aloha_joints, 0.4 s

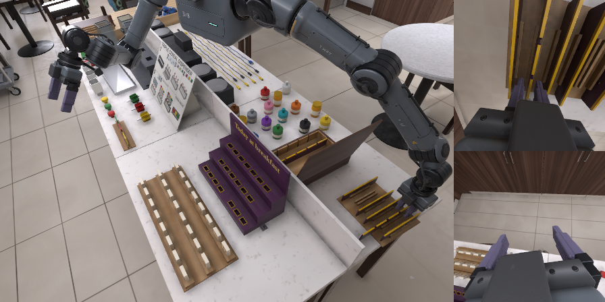R joints 30 20 -37 117 57 -101 -16, 571 -180 406, 65 0 -76, 0 -100 0, 94. L joints -23 72 -81 36 18 36 79, -63 795 39, 0 0 -100, -32 -95 0, 24. Torso joints 675. Base. Camera 690 740 922, -45 -51 -73, -69 72 -6
[-0.406, 1.258, -1.406, 0.632, 0.309, 0.624, 1.381, 0.25, 0.520, 0.348, -0.649, 2.034, 0.998, -1.759, -0.279, 1.00, 0.675, 0.000, 0.000, 0.000]

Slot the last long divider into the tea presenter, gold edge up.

[-0.405, 1.262, -1.407, 0.641, 0.309, 0.619, 1.381, 0.00, 0.520, 0.348, -0.649, 2.033, 0.998, -1.759, -0.279, 1.00, 0.675, 0.000, 0.000, 0.000]
